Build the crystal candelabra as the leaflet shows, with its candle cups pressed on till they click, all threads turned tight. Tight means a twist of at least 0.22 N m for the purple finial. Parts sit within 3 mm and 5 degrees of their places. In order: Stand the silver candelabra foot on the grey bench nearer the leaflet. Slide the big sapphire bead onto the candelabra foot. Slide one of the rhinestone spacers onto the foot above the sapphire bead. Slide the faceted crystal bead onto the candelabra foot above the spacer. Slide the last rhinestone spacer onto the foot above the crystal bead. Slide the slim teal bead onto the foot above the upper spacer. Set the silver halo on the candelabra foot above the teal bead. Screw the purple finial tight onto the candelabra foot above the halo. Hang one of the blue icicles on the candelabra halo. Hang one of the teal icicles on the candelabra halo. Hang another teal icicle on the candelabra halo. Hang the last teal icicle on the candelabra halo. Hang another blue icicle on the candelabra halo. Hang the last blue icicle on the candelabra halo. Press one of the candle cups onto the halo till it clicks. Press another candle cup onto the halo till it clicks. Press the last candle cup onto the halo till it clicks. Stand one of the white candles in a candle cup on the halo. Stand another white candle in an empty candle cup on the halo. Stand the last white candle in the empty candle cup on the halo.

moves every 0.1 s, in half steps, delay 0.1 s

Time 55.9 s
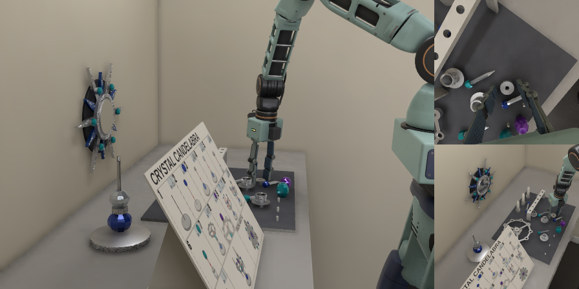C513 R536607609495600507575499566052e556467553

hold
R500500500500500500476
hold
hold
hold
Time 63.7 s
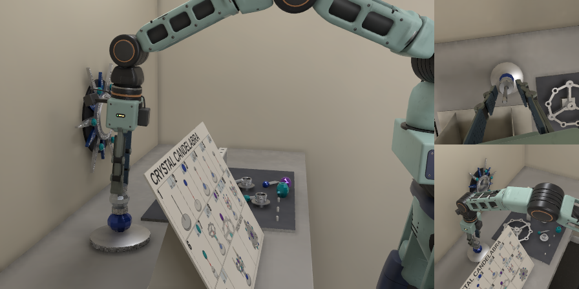C513 R450579505491600501500499600050e537475494

R547468516500504500500
R555478539499510498500
R557496560501518497500
R557514578500524496500
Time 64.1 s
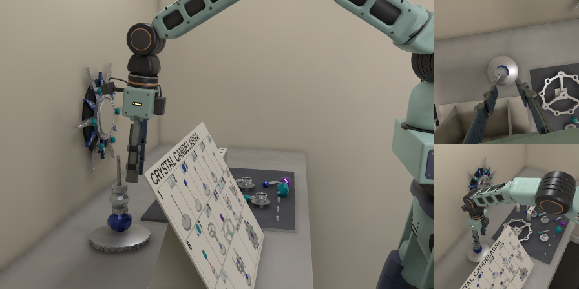C513 R460573509491600501504500600050e543464494

R557522585498526496500
R561524590498528496500e508484528
R567524582498528496500
R572522575499528498500
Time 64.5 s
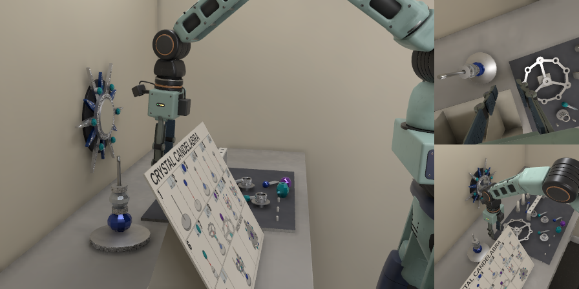C513 R473577528493600501524500597050e546458500

R579520576501528497500
R581518575501528497500
R579520571498528496500
R581520572498530496500
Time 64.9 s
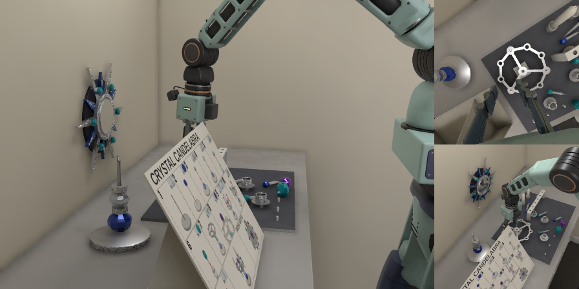C513 R490582544494600502544501590050e549454507

R583520571498532496503
R582518565499530498500
R583518562499530498500
R591518556500532496500
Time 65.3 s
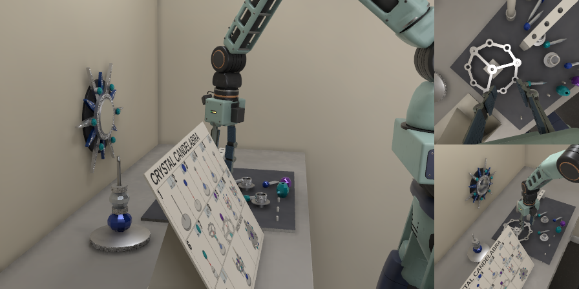C513 R508586559496600501564501577053e552451517

R596518549500532496500
R596518544499532498500e516494534
R598518543499532498500
R595518542498532496500
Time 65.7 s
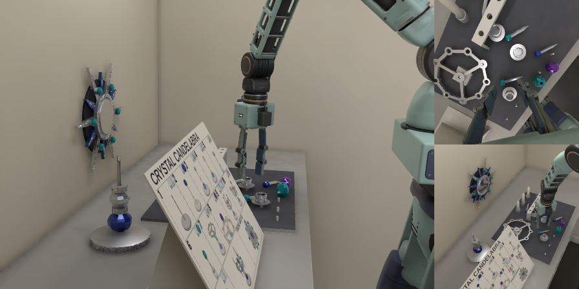C513 R529590571498600501581501559053e556449525

R589516539498530496500
R565512529499522498500
R541506517499516498500
R520504508
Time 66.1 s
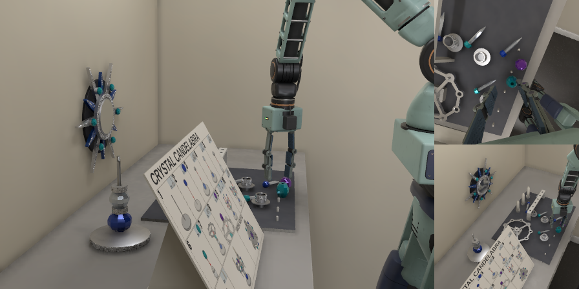C513 R547594579499600500592500540053e560448534

hold
hold
hold
R500514500
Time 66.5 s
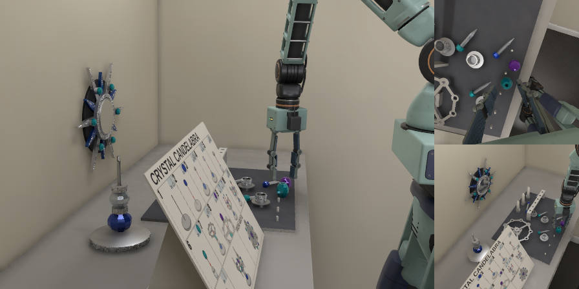C513 R550594580500600500593500537053e561449536

R499530498
R499544498
R500550500502502499500
R500538500
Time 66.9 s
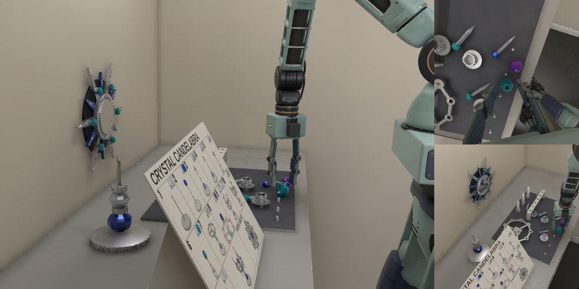C513 R550600579501600500593500537053e559452539

R499522498
R500510500
hold
hold
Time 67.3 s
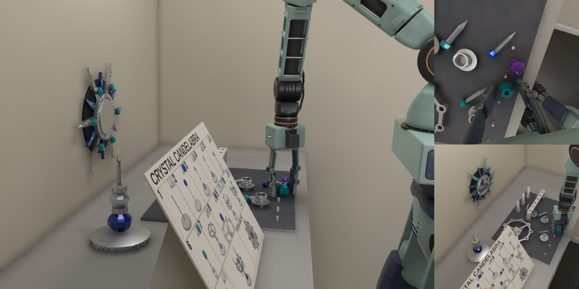C513 R550606579501600500593499536053e557456542

R500498500500500500476
hold
hold
hold
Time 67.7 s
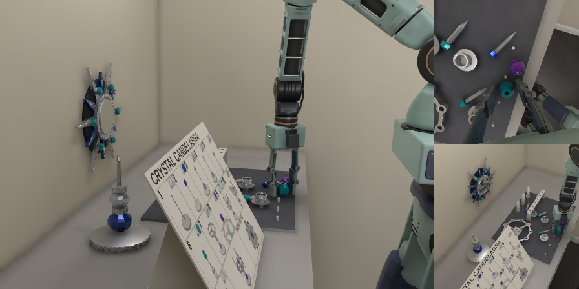C513 R550606579501600500593499536043e557456542

hold
hold
R500498500
R500490500
R500480500
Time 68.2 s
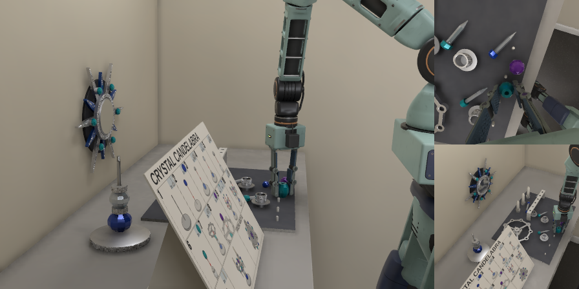C513 R550606579501600500593499536033e557456542

R500466500
R502454499
R502458499
R500470500
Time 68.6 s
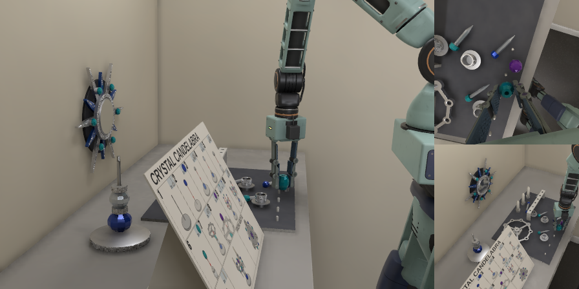C513 R550599579501600500593499536033e559451538

R500486500
hold
hold
R486492496500494500500
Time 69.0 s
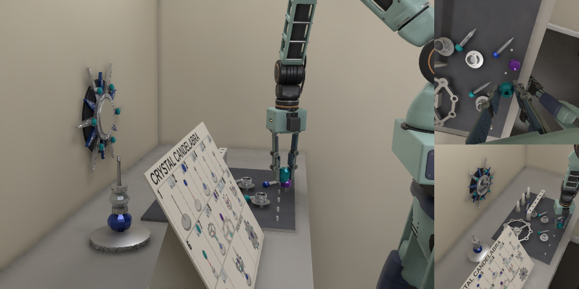C513 R550595579501600500593499536033e560449535

R470480491500488500500
R449466482500482500500
R430454474501476502500
R418446469501472502500e494486442
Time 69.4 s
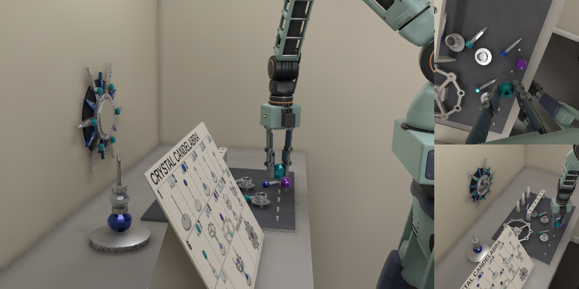C513 R544590577501600500590499544033e560447531

R418446469501472502500
R413444469501472502500
R415446468501472502500
R416452461500472500500
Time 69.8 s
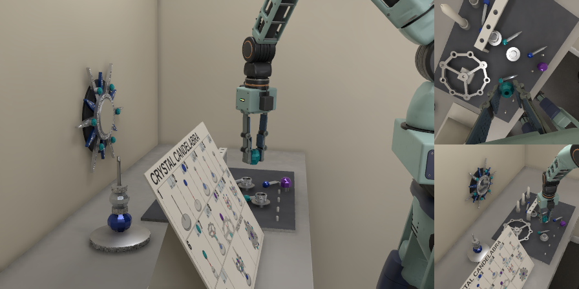C513 R525578570499600501578500562033e559444519

R416458449499472498500
R421470440498472496500
R422478430498470496500
R425484427498470496500
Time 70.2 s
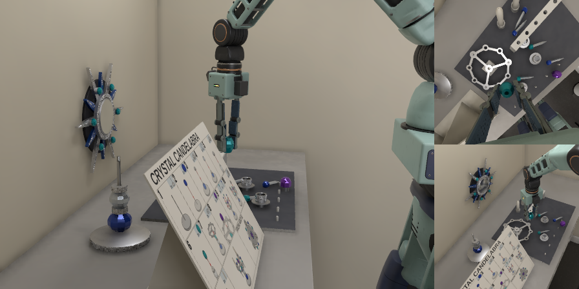C513 R507569560501600501563499577033e557445512

R425484427498470496500
R425484427498470496500
R425482427498472496500
R424482425496474497500
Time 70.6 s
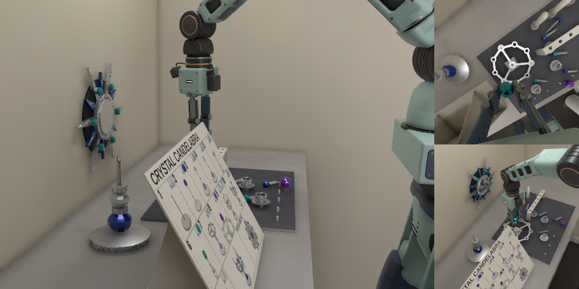C513 R490565544504600501544498590033e553450506

R424484425497474499500
R425484427498474501500
R425482427499476503500e471542475
R425482427500476504500
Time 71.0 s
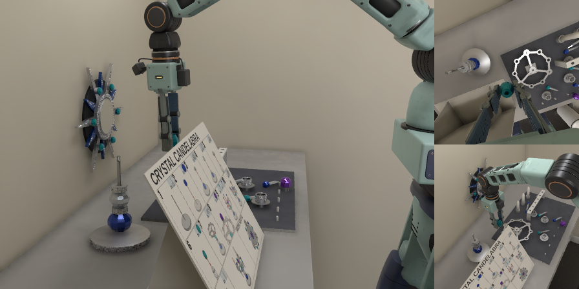C513 R473561527506600500525498597033e546458502

R424484425498476505500
R427486430498478505500
R432484436499482507500
R447488451499486507500
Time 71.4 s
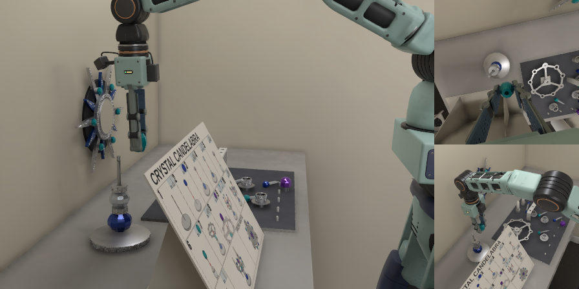C513 R457558511504600501507499600033e540470498

R468492470498490505500
R484496488
hold
hold
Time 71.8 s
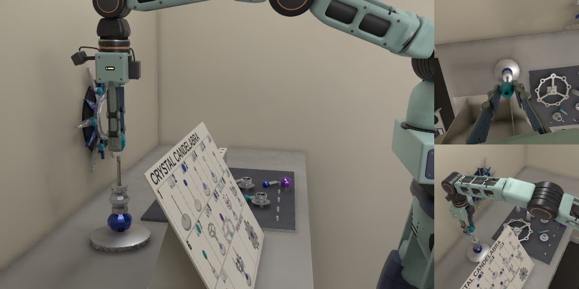C513 R449556504500600501499499600033e536478498

hold
R500502500501500502500
R501506502
R502510504
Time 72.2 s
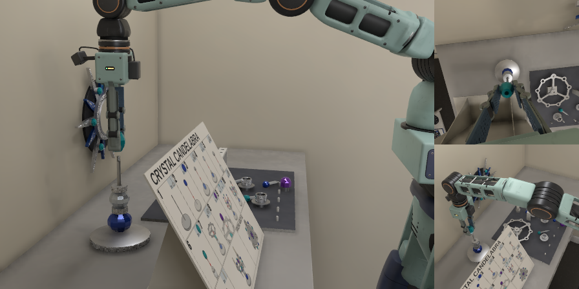C513 R449556504500600501499499600033e536477497

R501516506
R502524504
R501532502
R500546500
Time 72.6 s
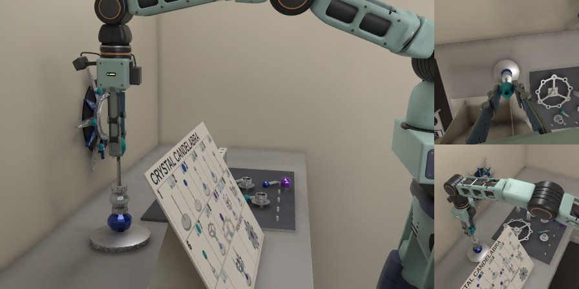C513 R449560505500600501499499600033e536477497

R499558498
R497558499
R498548501
R498532501
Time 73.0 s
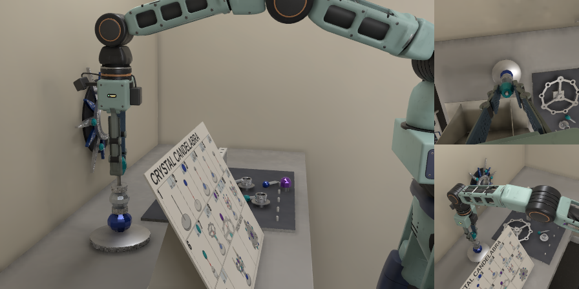C513 R449571504500600501499499600033e535481497

R498516501
R498504501
hold
hold
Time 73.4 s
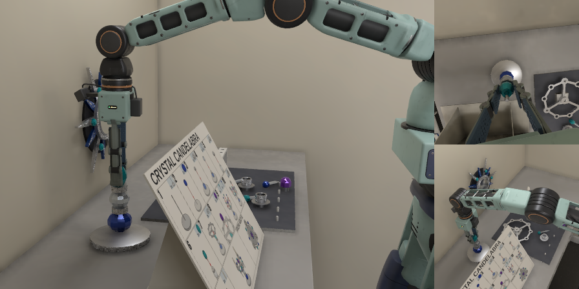C513 R449575504499600501499499600033e534483497

R498500501500500500517
R500498500
R506492499
R516484500
R530470502
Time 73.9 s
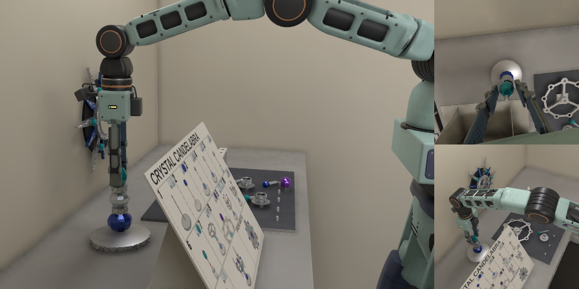C513 R450575504499600501499499600050e535482496

R544458506501500502497
R552464517499502503500
R553482535500502504492
R545512560499504507500e527452513
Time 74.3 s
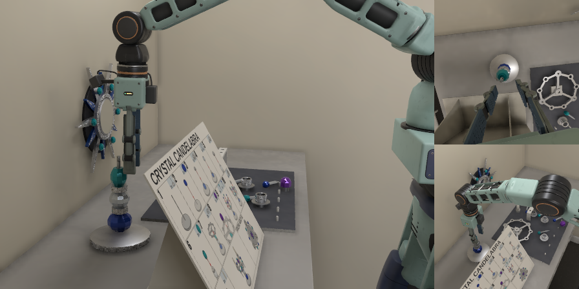C513 R458568506498600501500499600050e541467495

R539534577498506508486e518470525
R536544585498506510500
R533546584499506512490
R534548586501508511500
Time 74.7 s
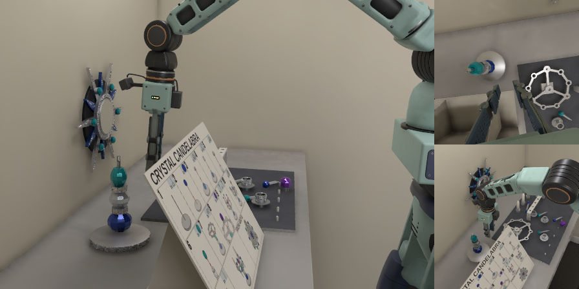C513 R467573522491600500503501600036e546458500

R534546586501508511500
R533546584501506511500
R533544584501508511500
R534544581501508511500
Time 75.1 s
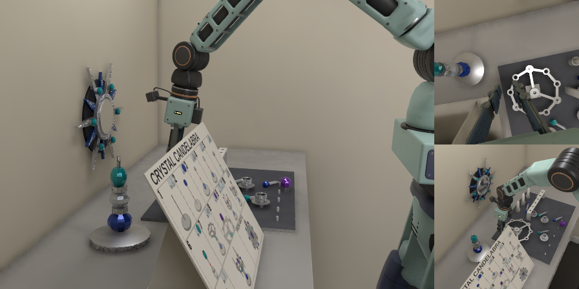C513 R475584541482598501509501600031e547457512

R531540576503508510497
R524530558502506508500
R513520534
R507510517501502502500
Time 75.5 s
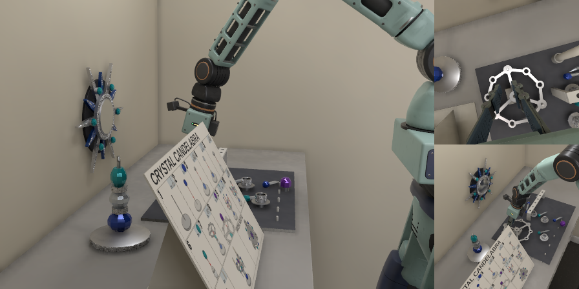C513 R482592557475597503514500599028e549458525

hold
hold
hold
hold
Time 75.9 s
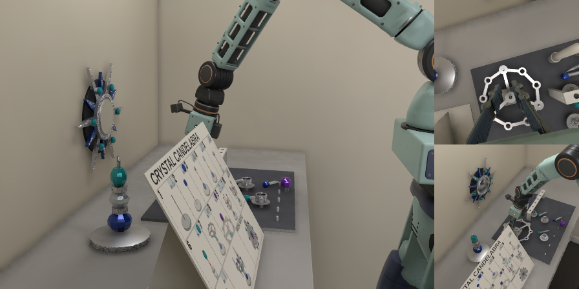C513 R483594559474597504515500599028e549458527

R498516501
R494532501
R489544501502498499500
R489548501
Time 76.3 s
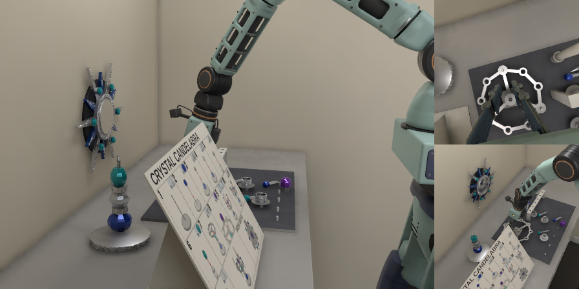C513 R482598559475597504515500599028e547461528

R491536500500500500500
R494522501
R496510500
hold
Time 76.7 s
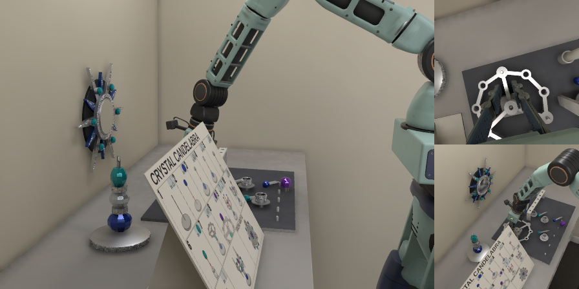C513 R480605559475597504515500599028e544467530

hold
R500498500500500500472
hold
R500500500
hold
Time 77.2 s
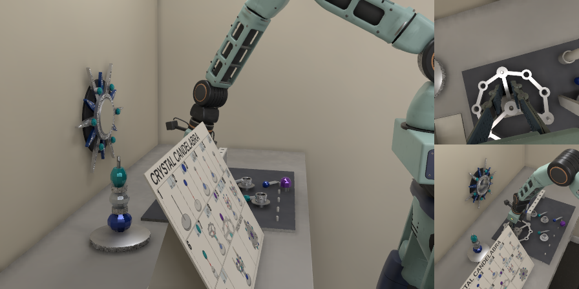C513 R480605559475597504515500599021e544468530

hold
hold
hold
R502492499
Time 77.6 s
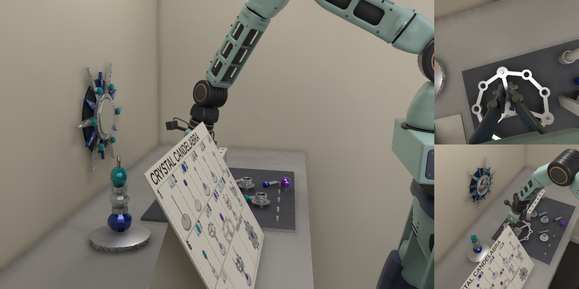C513 R480605559475597504515500599008e544468530

R500482500
R498464501
R500450500
R500452500
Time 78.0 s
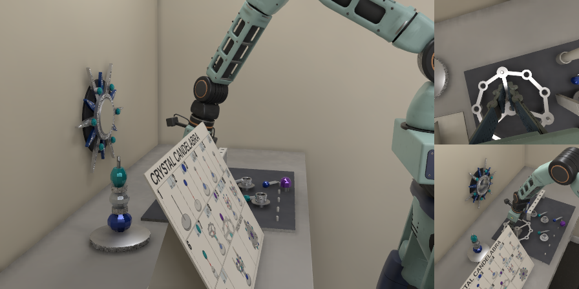C513 R480602559475597504515500599008e545465529

R500464500
R500482500
hold
hold
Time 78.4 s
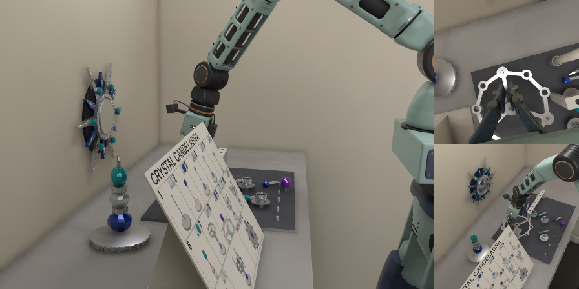C513 R480594559475597504515500599008e548460527

hold
hold
R494486497
R484468491
R471446484499498498500e501486463
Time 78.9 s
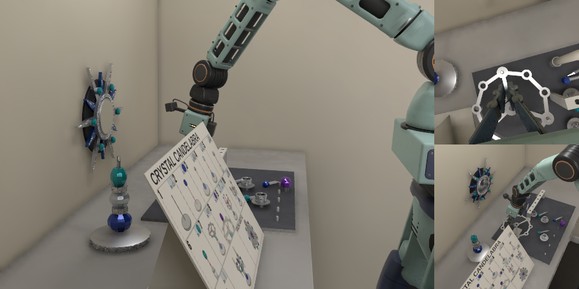C513 R479592559475597504515500599008e548460526

R461428478
R452414474
R452412474
R449410473
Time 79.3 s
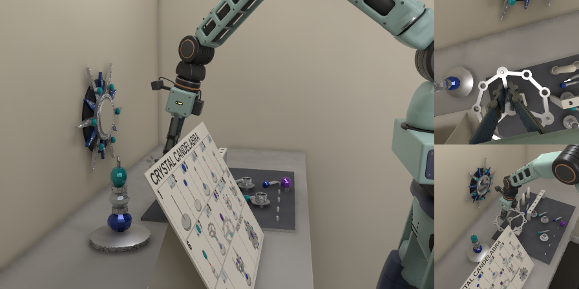C513 R470576554475597503514500599008e549456518

R451414472
R446416467500498500500
R446424463
R447446451500496500500
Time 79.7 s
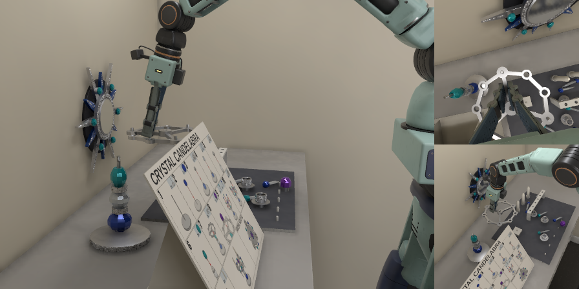C513 R458557547476597503513500599008e549454512

R445468434500494500500
R443486422500492500500
R441498414501492502500
R450508411501492502500
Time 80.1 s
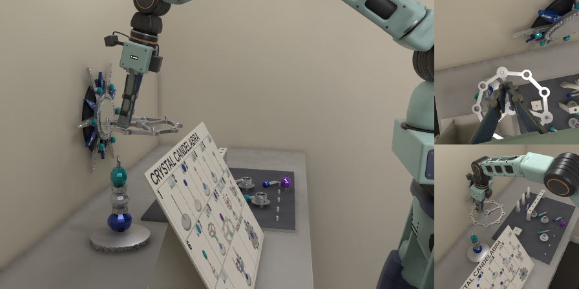C513 R446551532476597503509500600008e545459507

R464516411498492501500
R480524411498492501500
R494530417500492500500
R500524436500494500500
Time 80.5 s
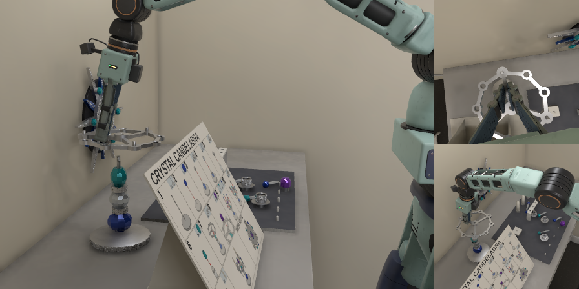C513 R439556512475597501503500600008e541466500

R501514459498496501500
R502506483
hold
hold
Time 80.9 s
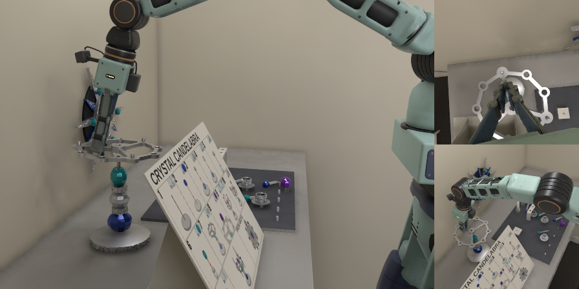C513 R439559505475597500500500600008e541467495

hold
R500502500501500497500
R500506500500500496500
R500514500501500493500
R497516499
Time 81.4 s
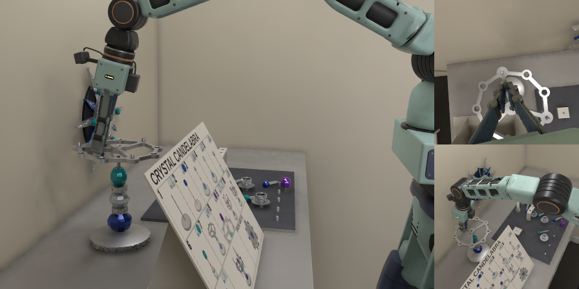C513 R439560505476597500500500600008e540469496

R499522498500500496500
R500522500
R500524500
R500522500e500510491
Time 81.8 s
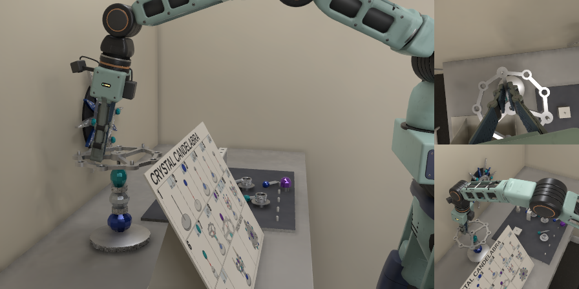C513 R439564505479598500500500600008e538473496

R500516500
R500508500
hold
R500502500
